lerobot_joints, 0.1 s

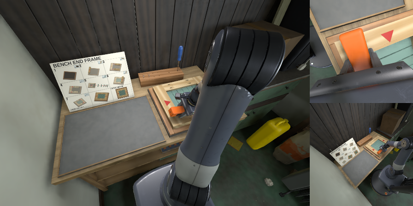R joints 39 24 110 32 47 -149, 388 -156 93, 28 26 -92, 96 -8 27, 42. Torso joints 507. Base. Head -20 49. Camera 14 129 679, 62 -23 -75, -35 -94 0
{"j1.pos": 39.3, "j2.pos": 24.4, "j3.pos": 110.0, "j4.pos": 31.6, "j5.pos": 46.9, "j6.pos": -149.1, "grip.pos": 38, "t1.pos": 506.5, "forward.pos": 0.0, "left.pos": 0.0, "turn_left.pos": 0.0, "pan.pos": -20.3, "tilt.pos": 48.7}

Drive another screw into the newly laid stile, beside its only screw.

{"j1.pos": 40.4, "j2.pos": 25.0, "j3.pos": 109.2, "j4.pos": 31.9, "j5.pos": 47.1, "j6.pos": -150.1, "grip.pos": 29, "t1.pos": 506.4, "forward.pos": 0.0, "left.pos": 0.0, "turn_left.pos": 0.0, "pan.pos": -20.2, "tilt.pos": 48.6}
